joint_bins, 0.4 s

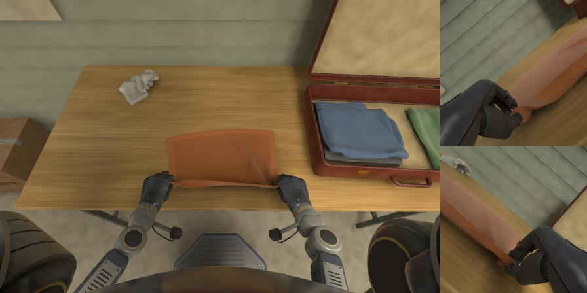R joints 10 -41 6 105 95 -24 -102, 332 -198 825, 48 8 -87, 86 16 49, 0, tips 15 40 124, 21 50 126, 6 51 127, -13 47 122, -28 48 109. L joints -30 -44 8 106 74 11 -62, 334 172 826, 48 -9 -87, -86 14 -49, 0, tips 18 -46 122, 21 -61 126, 4 -56 124, -12 -53 122, -27 -55 109. Torso joints 655. Base. Head 0 60. Camera 97 1 1500, 50 0 -87, 0 -100 0

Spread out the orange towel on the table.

155 126 129 112 180 91 66 0 128 128 128 128 128 128 128 128 128 128 128 128 128 128 128 77 119 129 111 99 187 183 0 128 128 128 128 128 128 128 128 128 128 128 128 128 128 128 129 128 128 128 128 128
